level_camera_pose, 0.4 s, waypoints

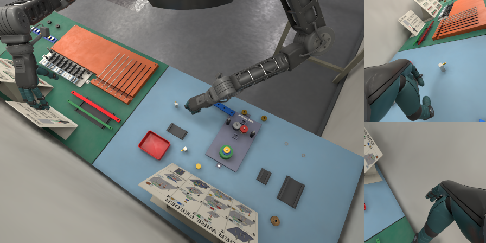R -507 563 379, 0 100 0, -6 0 -100, 96, tips 15 -12 123, 21 106 124, 4 106 125, -13 107 122. L -16 889 457, -2 100 8, 99 1 13, 15, tips 17 -26 106, 17 -68 107, 6 -43 74, -10 -41 66. Base. Camera 974, -9 91 40, 100 10 0
R373641345500600500494500400096t500500500i500500500m500500500r500500500 L496722364498600508599501513015t500500500i500500500m500500500r500500500 B500500500

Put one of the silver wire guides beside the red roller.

L471729376500600500599500513015t500501501r500500499
